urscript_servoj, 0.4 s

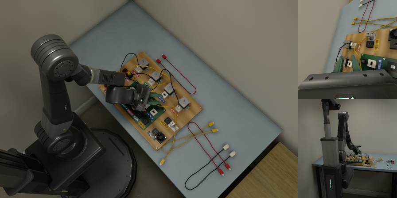R joints 3 33 116 53 -28 19, 500 -147 122, 68 -42 -61, -73 -30 -61, 24. Torso joints 431. Base. Camera 230 -498 1237, 20 32 -93, 74 -67 -7
servoj([0.0522, 0.5771, 2.0245, 0.9238, -0.4969, 0.3336])
rq_move(200)
set_torso([0.431])
set_base([0.000, 0.000, 0.0000])

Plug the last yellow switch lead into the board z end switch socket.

servoj([0.2239, 0.6175, 1.8230, 1.1706, -0.3717, 0.4012])
